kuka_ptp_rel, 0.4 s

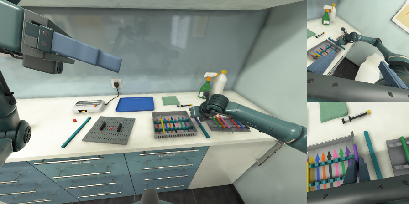R joints 64 55 -67 109 -131 73 51, 553 -249 77, 58 2 -81, 4 -100 1, 8. L joints 73 34 -14 126 -76 87 31, 326 73 418, 21 -89 -41, -90 -33 27, 110. Torso joints 421. Base. Head -1 34. Camera 118 -2 468, 83 -2 -55, -3 -100 0

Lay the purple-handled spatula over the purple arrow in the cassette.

R: PTP_REL {A1 -2.47, A2 -4.20, A3 -1.75, A4 -0.51, A5 -4.83, A6 -0.40, A7 3.13}
R: GRIP(0.0)
L: PTP_REL {A1 -0.05, A2 0.01, A3 0.02, A4 0.03, A5 0.00, A6 0.00, A7 -0.02}
